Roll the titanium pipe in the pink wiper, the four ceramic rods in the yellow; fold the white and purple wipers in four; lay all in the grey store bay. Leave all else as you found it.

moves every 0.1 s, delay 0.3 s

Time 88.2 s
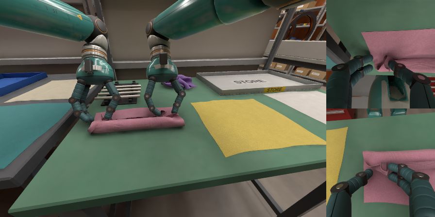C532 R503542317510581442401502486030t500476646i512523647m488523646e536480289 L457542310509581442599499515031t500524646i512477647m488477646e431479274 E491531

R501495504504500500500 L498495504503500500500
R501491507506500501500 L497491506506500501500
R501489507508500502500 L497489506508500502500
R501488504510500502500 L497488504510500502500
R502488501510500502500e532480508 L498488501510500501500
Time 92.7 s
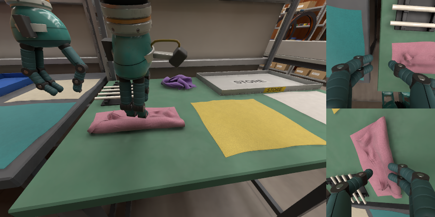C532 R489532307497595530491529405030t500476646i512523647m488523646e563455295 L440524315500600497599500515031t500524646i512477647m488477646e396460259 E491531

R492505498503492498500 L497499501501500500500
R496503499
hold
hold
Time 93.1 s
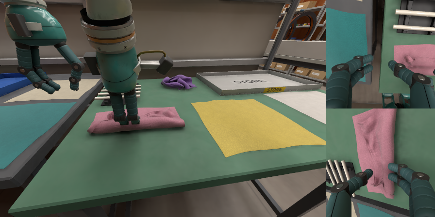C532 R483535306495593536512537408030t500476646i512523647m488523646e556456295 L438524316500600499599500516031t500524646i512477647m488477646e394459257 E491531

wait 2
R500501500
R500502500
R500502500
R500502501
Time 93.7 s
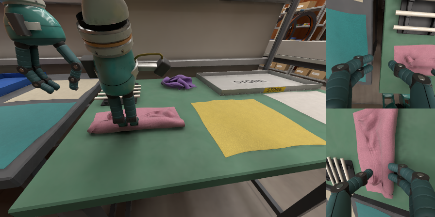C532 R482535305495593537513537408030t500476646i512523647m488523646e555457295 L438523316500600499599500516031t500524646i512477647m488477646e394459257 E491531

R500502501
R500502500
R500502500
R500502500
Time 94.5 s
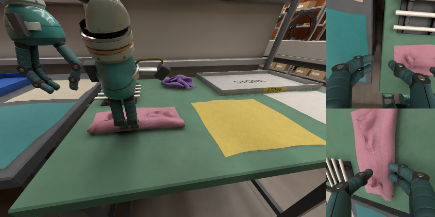C532 R482537306495593537513537408030t500476646i512523647m488523646e555458295 L438523316500600499599500516031t500524646i512477647m488477646e394459257 E491531

hold
hold
hold
R499500502
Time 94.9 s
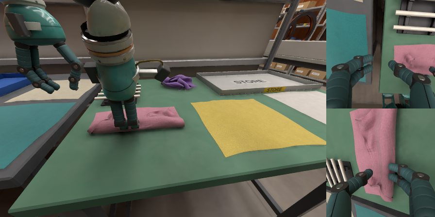C532 R482538306495593537513537408030t500476646i512523647m488523646e555458295 L438524316500600499599500516031t500524646i512477647m488477646e394459257 E491531

R499499504
R499499505
R500499505
R499499505
R499499505
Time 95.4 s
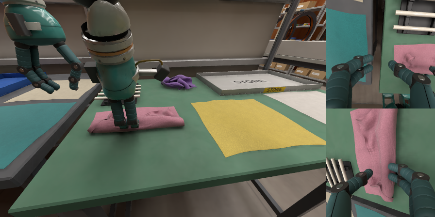C532 R482538307495593537513537408030t500476646i512523647m488523646e555458295 L438524316500600499599500516031t500524646i512477647m488477646e394459257 E491531

R499499505
R499499505
R499500505
R499500505
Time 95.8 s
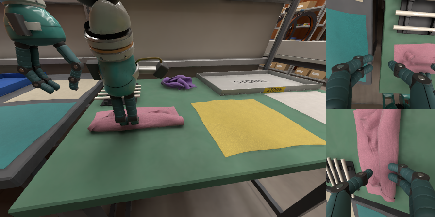C532 R482537309495593537513537408030t500476646i512523647m488523646e555458295 L438524316500600499599500516031t500524646i512477647m488477646e394459257 E491531

R500500505
R500500505
R499500506
R499501506
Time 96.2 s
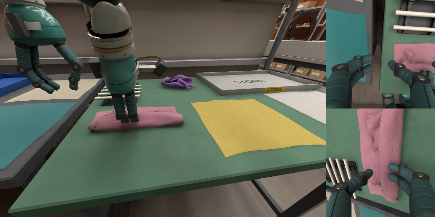C532 R481537311495593537513537408030t500476646i512523647m488523646e555458295 L438524316500600499599500516031t500524646i512477647m488477646e394459257 E491531

R499501505
R499500505
R499500505
R499500505
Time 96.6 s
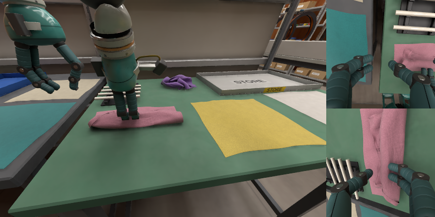C532 R481537314495593536513537408030t500476646i512523647m488523646e555459295 L438524316500600499599500516031t500524646i512477647m488477646e394459257 E491531

R500500505
R500501505
R500501505
R499501505
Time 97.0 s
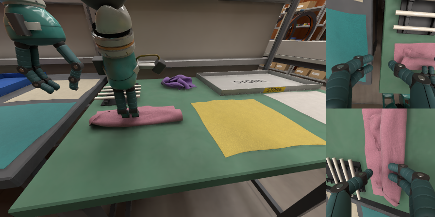C532 R481537316495593536513537408030t500476646i512523647m488523646e555459295 L438523316500600499599500516031t500524646i512477647m488477646e394459257 E491531

R499500505
R499501505
R499501505
R499501505
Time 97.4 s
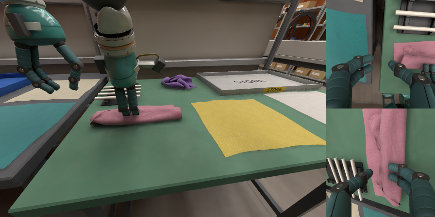C532 R480537318495593536513537408030t500476646i512523646m488523646e554459295 L438524316500600499599500516031t500524646i512477647m488477646e394459257 E491531

R500501505m500500501
R500501505
R500501504
Rm500501500
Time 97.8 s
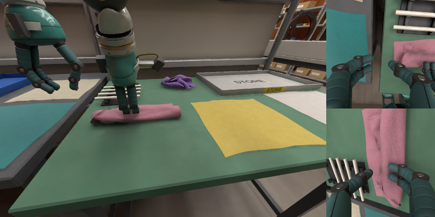C532 R480537320495593536513537408030t500476646i512523646m488523646e554460295 L438524316500600499599500516031t500524646i512477647m488477646e394459257 E491531

hold
hold
R500501501499500500500
R499501502497500500500
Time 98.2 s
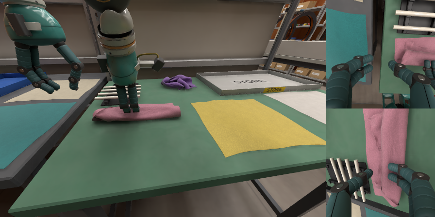C532 R480537321495593536513537408030t500476646i512523646m488523647e554460295 L438524316500600499599500516031t500524646i512477647m488477646e394459257 E491531

R499502504494500500500
R500503504493500499500i500501501
R500503503493500499500
R500503502493499499500i500501500
R500504502492500499500
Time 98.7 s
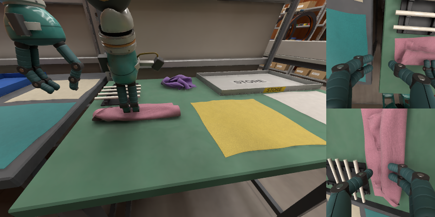C532 R480537321495595532513532406030t500476646i512522646m488523647e554461295 L438523316500600499599500516031t500524646i512477647m488477646e394459257 E491531

R500504501493500499500
R500503500494500499500m500499500
R500501499496500500500
R500500497498500500500
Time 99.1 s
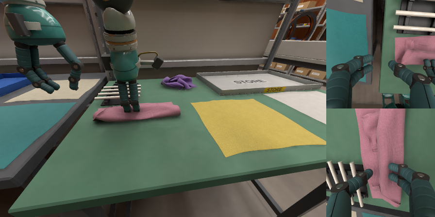C532 R480539322497598519514519403031t500476646i512524647m488524647e552464295 L438523316500600499599500516031t500524646i512477647m488477646e394459257 E491531

R501500495i500499500
R501500494
R501500495
R501500495
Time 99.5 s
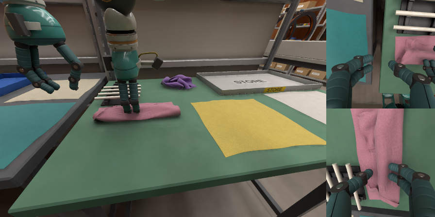C532 R480539321498599514514514402031t500476646i512524647m488523647e552464294 L438523316500600499599500516031t500524646i512477647m488477646e394459257 E491531

R501500495
R501500494
R501500494
R501500495
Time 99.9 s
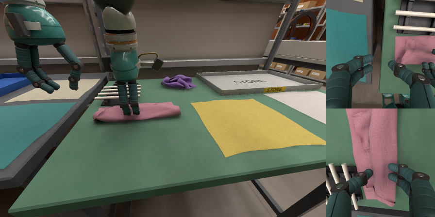C532 R480540319498599514514514402030t500476646i512523647m488523647e553464295 L438523316500600499599500516031t500524646i512477647m488477646e394459257 E491531

R500500495
R500500494
R501501494t500501500
R501501494
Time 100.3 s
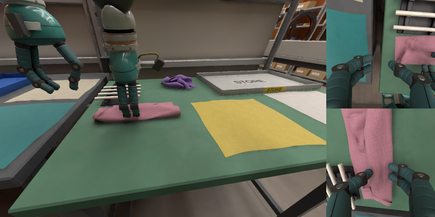C532 R481539317498599514514515402030t500475646i512523647m488523647e554464295 L438523316500600499599500516031t500524646i512477647m488477646e394459257 E491531

R501501494
R501501494
R501501494
R501502495t500501500
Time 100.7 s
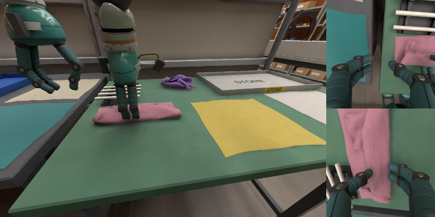C532 R481539314498599515514515402030t500475645i512523647m488523647e554463295 L438524316500600499599500516031t500524646i512477647m488477646e394459257 E491531

R501502495e500497500
R501502495
R501502497
hold
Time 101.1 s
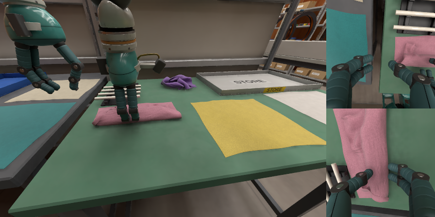C532 R481539312498599515514515402030t500476646i512523647m488523647e555462295 L438524316500600499599500516031t500524646i512477647m488477646e394459257 E491531

R500502499
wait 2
R500501500t500497500i500504500m500504500
R500500500498500500500t500490500i500510500m500510500
R500498501t500488500
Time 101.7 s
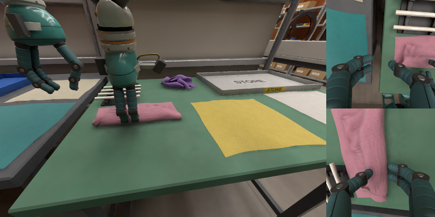C532 R481539311498599515514515402030t500475646i512523647m488523647e555462295 L438524316500600499599500516031t500524646i512477647m488477646e394459257 E491531

R500496503498500500500t500490500
R499496505497500499500t500497500
R499498505496500499500t500501500
R499501505495500499500
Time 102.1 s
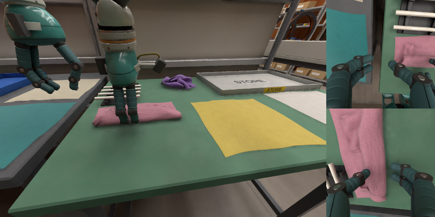C532 R481538311498599513514513402048t500466646i512531647m488531647e555462295 L438523316500600499599500516031t500524646i512477647m488477646e394459257 E491531

R499502505495500500500
R499502504497500500500
R500501503498500499500
R500501501
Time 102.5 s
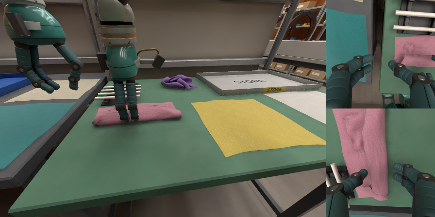C532 R481538313499600507514507401051t500465646i512533647m488533647e554463295 L438523316500600499599500516031t500524646i512477647m488477646e394459257 E491531

hold
hold
hold
R500501500
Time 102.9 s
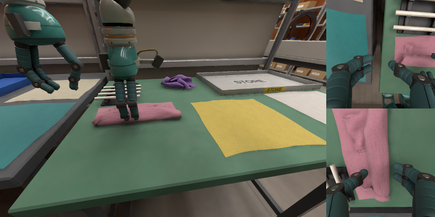C532 R481538314500600504514504401050t500465646i512533647m488533647e552464295 L438523316500600499599500516031t500524646i512477647m488477646e394459257 E491531

R500502500
R500504500499500500500
R500505500
R500506500499500500500
R500506500499500500500
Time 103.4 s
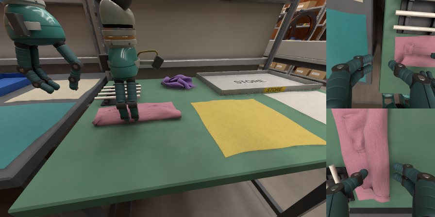C532 R481539314500600503514503401050t500465646i512533647m488533647e552465295 L438523316500600499599500516031t500524646i512477647m488477646e394459257 E491531

R500506500499500500500
R500505500499500500500
R500505500499500500500
R500504500499500500500
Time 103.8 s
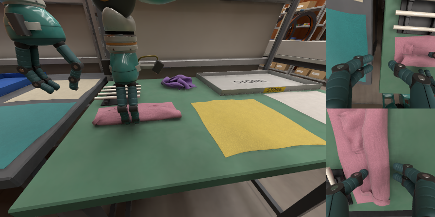C532 R481541314500600502514502401050t500465646i512533647m488533647e552466295 L438523316500600499599500516031t500524646i512477647m488477646e394459257 E491531

hold
R500501500
hold
hold
